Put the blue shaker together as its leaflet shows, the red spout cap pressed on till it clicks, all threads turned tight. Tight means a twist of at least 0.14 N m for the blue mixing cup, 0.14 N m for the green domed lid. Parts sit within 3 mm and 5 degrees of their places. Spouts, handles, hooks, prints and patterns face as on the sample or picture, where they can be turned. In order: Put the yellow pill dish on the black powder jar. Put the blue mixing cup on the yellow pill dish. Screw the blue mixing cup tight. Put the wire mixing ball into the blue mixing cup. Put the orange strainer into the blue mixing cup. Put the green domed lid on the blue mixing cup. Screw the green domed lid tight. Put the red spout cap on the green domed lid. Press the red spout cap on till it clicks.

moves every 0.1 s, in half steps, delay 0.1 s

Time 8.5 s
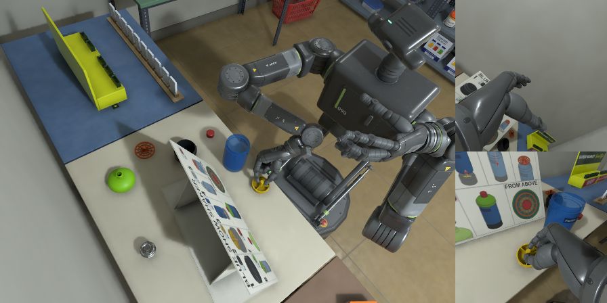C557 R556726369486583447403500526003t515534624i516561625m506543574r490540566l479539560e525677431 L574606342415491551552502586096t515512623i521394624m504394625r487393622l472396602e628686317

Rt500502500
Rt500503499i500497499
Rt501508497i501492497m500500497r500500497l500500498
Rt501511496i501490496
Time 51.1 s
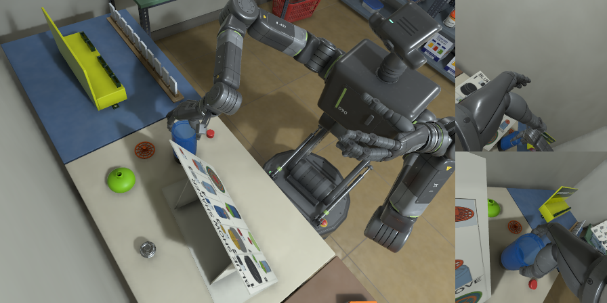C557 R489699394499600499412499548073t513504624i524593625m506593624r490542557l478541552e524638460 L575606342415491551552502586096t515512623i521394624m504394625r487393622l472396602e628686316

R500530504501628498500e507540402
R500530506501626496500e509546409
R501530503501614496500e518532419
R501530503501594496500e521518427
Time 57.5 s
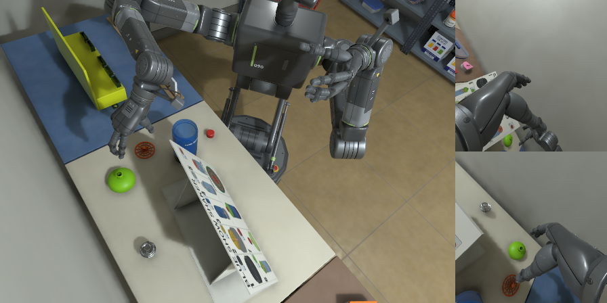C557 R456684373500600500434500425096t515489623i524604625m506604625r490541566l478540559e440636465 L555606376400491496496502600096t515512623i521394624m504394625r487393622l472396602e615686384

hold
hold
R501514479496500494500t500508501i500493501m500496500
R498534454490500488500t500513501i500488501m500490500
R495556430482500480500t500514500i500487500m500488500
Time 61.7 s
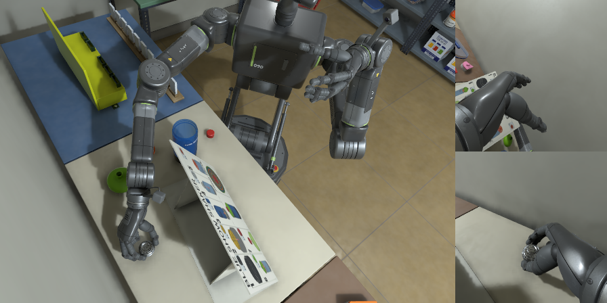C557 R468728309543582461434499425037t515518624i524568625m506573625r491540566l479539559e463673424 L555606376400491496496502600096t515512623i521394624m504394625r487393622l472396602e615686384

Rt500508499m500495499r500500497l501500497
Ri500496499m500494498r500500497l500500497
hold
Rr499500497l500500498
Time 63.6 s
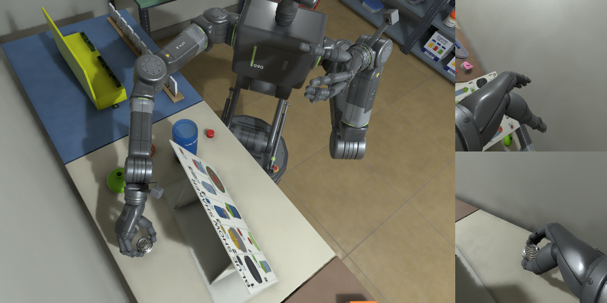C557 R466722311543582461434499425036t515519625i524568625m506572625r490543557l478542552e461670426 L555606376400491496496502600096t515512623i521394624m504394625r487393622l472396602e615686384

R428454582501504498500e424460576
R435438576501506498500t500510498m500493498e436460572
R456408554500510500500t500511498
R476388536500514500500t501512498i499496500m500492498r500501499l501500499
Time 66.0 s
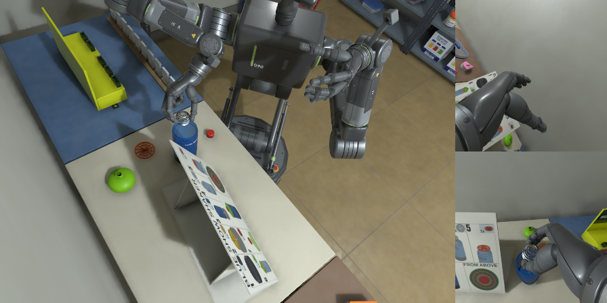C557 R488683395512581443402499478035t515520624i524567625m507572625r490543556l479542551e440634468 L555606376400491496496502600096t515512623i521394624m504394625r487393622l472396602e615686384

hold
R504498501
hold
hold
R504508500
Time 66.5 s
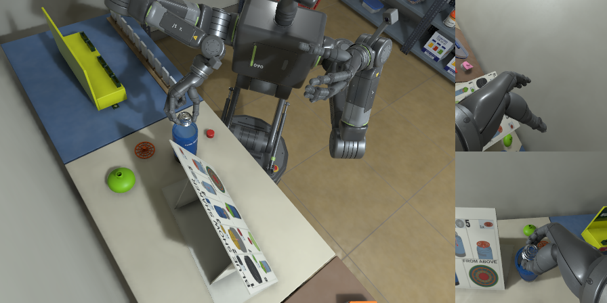C557 R489684396513582444403500478035t515520624i524567625m507572625r490543556l479542551e441633466 L555606376400491496496502600096t515512623i521394624m504394625r487393622l472396602e615686384

R504520500
R504528500
R504528501
R504522501
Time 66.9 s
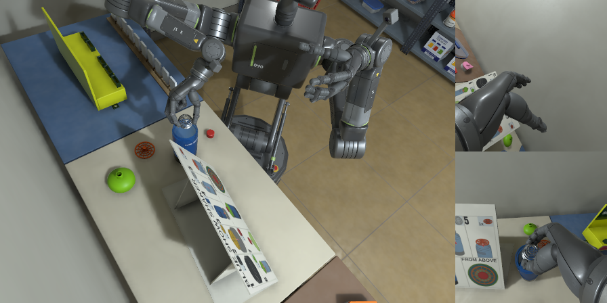C557 R489688395513582444403500478035t515520624i524567625m507572625r490543556l479542551e441635464 L555606376400491496496502600096t515512623i521394624m504394625r487393622l472396602e615686384

R504516501
R502508501
hold
hold
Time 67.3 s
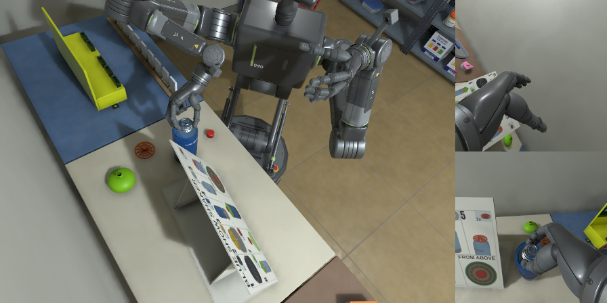C557 R489691395513582444403500477035t515520624i524567625m507572625r490543556l479542551e441636462 L555606376400491496496502600096t515512623i521394624m504394625r487393622l472396602e615686384

hold
Rt500509499i500498500m499494498
Rt500503500i500499500m500498500
Rt500499500i500501500m500501500
Rt500499500i500501500
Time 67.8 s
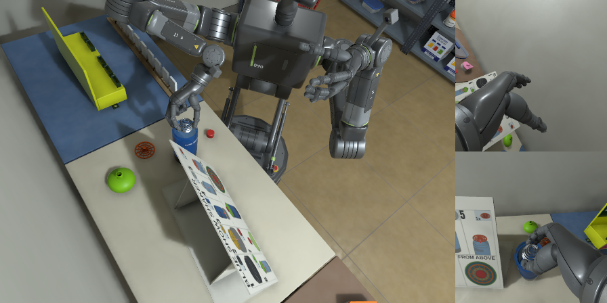C557 R489692395513582444403500477036t515519625i524568626m506572625r490543556l479542551e441636463 L555606376400491496496502600096t515512623i521394624m504394625r487393622l472396602e615686384

Rt500498500i500502500m500502500
Rt500498500i500503500m500502500
Rt500496500i500507500m500505500r500499501l500499501
Rt500498500i500508500m500504500r500500503
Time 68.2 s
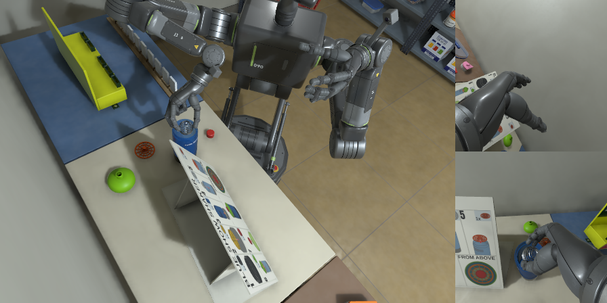C557 R489692395513582444403500477040t515517625i524570626m506574626r490543556l479542551e441636463 L555606376400491496496502600096t515512623i521394624m504394625r487393622l472396602e615686384

Rr500499505l500499504
Rt500501500r500497505l500499503
Rr500498505l501498506
R501492503r500499504
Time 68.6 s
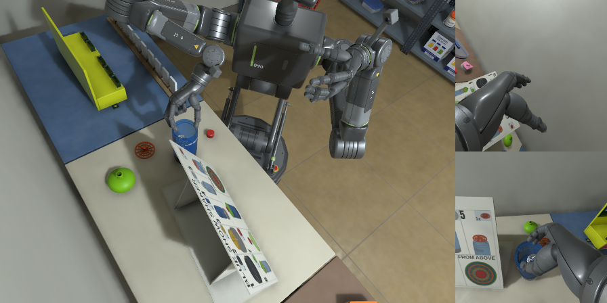C557 R489691395513582444403500477048t515515625i524578626m506578626r490541561l478540554e441636463 L555606376400491496496502600096t515512623i521394624m504394625r487393622l472396602e615686384

R501482503l500499504
R501468503r500500502l500500502e504484512
R502458501e505478515
R502452501r500500501
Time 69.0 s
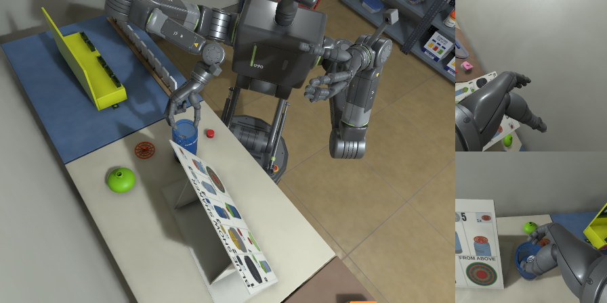C557 R489689395513582444403500477047t515516625i524578626m506578626r490540565l478539559e441635464 L555606376400491496496502600096t515512623i521394624m504394625r487393622l472396602e615686384

R504456501
R501466503
R502478501
hold
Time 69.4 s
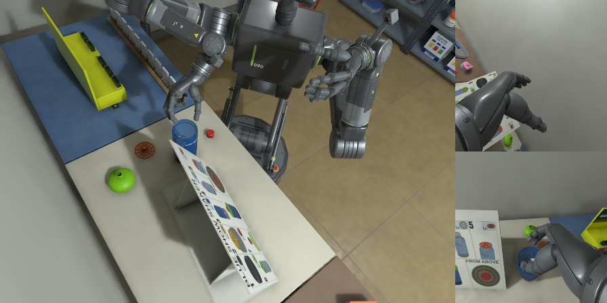C557 R489681395513582444403500477047t515516625i524578626m506578626r490540566l479539559e441632466 L555606376400491496496502600096t515512623i521394624m504394625r487393622l472396602e615686384

R502494501
R501496503
hold
hold
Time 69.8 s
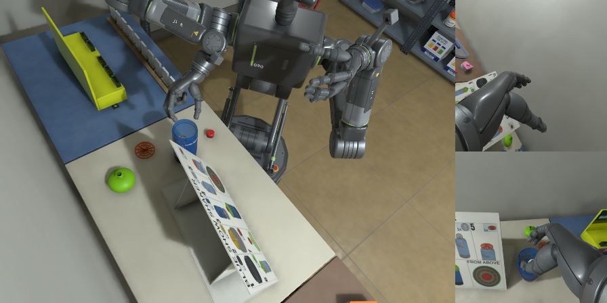C557 R489680395513582444403500477047t515516625i524578626m506578626r490540566l479539559e442632467 L555606376400491496496502600096t515512623i521394624m504394625r487393622l472396602e615686384

Rt500499500i499501500m500499499
Rt500494501i498508501m499489495
Rt500484501i495518501m499474480
Rt500477499i495523499m499469461
Rt500479497i494518497m500480462
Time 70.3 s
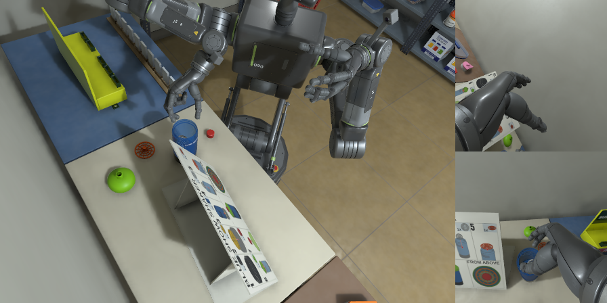C557 R489680395513582444403500477055t515504626i521592627m506557611r490540566l479539559e441632467 L555606376400491496496502600096t515512623i521394624m504394625r487393622l472396602e615686384

Ri498509497m501493472
Ri497503499m501499489
Rm501499494
hold
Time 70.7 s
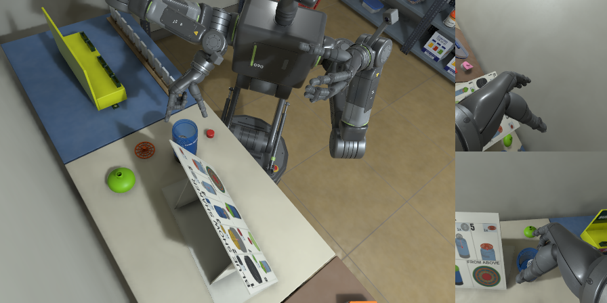C557 R489680395513582444403500477071t515488623i517603625m506544577r490540566l479539559e441632467 L555606376400491496496502600096t515512623i521394624m504394625r487393622l472396602e615686384

R497498501t500508502i499497501
R475498503t500514502i500491502
R447498504500502500500t500516501i500486501
R418498508500504500500t500512500i500488500
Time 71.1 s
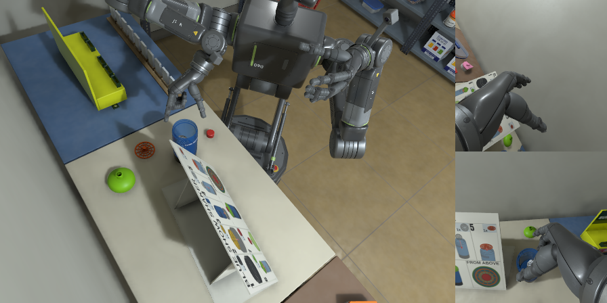C557 R488680395513582444403500477062t515495624i515601625m507543574r490540566l479539559e441633468 L555606376400491496496502600096t515512623i521394624m504394625r487393622l472396602e615686384

R398502509502504501500t500510499i500491499e458558583
R391512510502504501500t500511500i500489500
R394526509504504501500t500514500i500487500
R407548508t500512500i500487500
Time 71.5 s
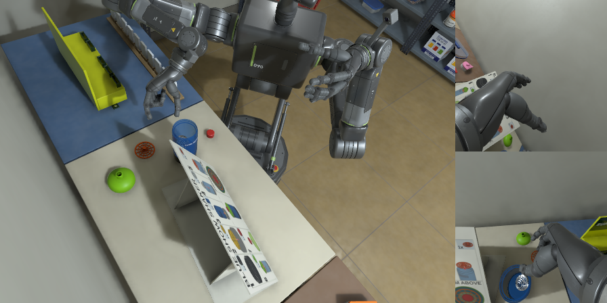C557 R470681397512582445402500479039t515510624i515585625m507543574r490540566l479539559e433643482 L555606376400491496496502600096t515512623i521394624m504394625r487393622l472396602e615686384

R425570506504504501500t500509500i500488500
R449592504t500506500i500495500
R471604502501506503500t500501500i500496500
R489608502501504503500i500499500
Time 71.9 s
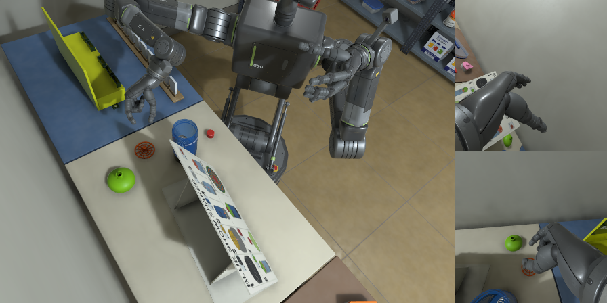C557 R455694398511584446402501481019t515523624i515570625m507543574r490540566l479539559e429656492 L555606376400491496496502600096t515512623i521394624m504394625r487393622l472396602e615686384

R499604502502504501500t500503499i500494499m500500499
R501590503t500502500i500499500m499500500e498528482 Le502500501
R504570501t500503500i500497500e499526485
R501540503t501506499i501494499m500500498r500500498l500501498e502518488
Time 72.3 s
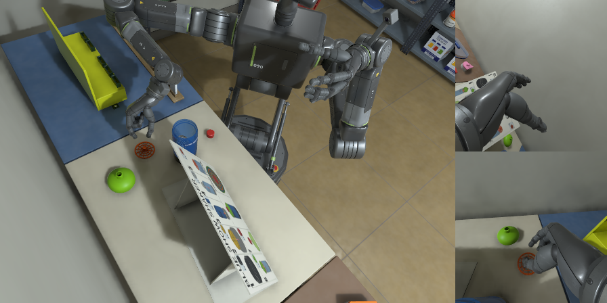C557 R453713398509584447401500484015t515525624i515567625m506543574r490540566l479539559e428662490 L555606376400491496496501600096t515512623i521394624m504394625r487393622l472396602e615686384

Rt500500501i500501500m500500501r500500501l501500500e502508494
R502498501t500498500m500500501r500500501l500500501
hold
hold
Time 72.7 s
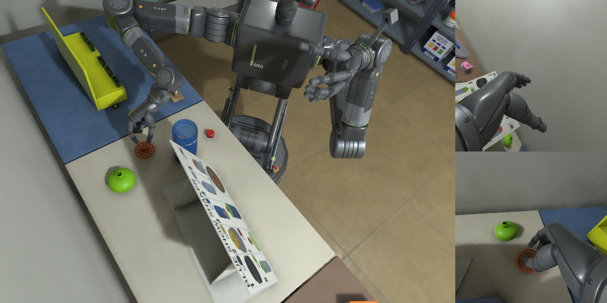C557 R453719398509584447401500484014t515526624i516567625m506543574r490540566l479539559e428664489 L555606376400491496496502600096t515512623i521394624m504394625r487393622l472396602e615686384

hold
hold
R502496501
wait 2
R502516501502502501500
R502534501
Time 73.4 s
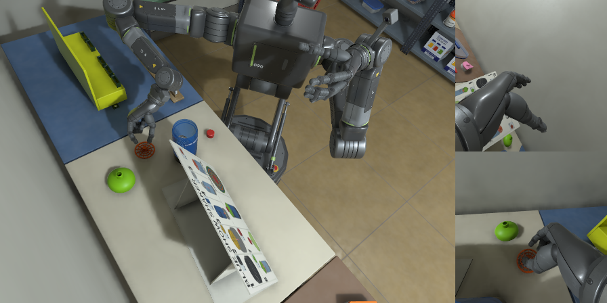C557 R453719398509584447401500484016t515525624i515568625m506543574r490540566l478539560e428664489 L555606376400491496496502600096t515512623i521394624m504394625r487393622l472396602e615686384

R504544501e499516487
R504540501t500502500i500498500
R501530503
R501520503t500507499i500494499m500500498r500500498l501500498
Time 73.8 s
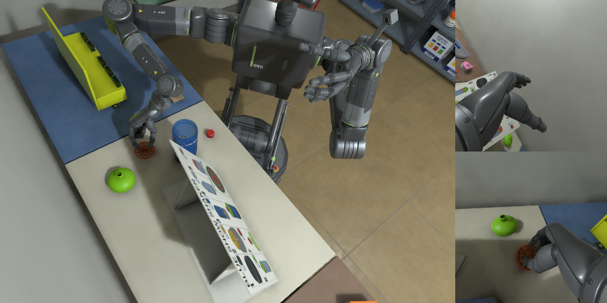C557 R453727398508585448401500485014t515526624i516567625m506543574r490540566l478539560e428666487 L555606376400491496496501600096t515512623i521394624m504394625r487393622l472396602e615686384

R501510503t499500500i499500500m500501500r499500500l501500500
Rt500503499i500496499m500500499r500500499l500500499
Rt500499501i500501501m500500501r500500501l500500501
R502498501t500501500i500498500
